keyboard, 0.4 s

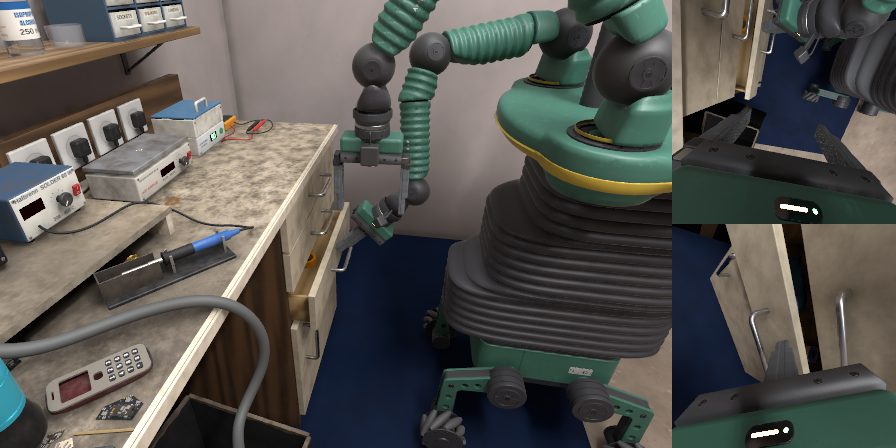R 2 635 932, -70 70 13, -69 -71 14, 0. L 62 390 718, 0 100 0, 98 -1 -18, 110. Base. Camera 713, -1 52 86, 100 2 0

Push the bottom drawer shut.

R> a33 f1 w6 i1 j3
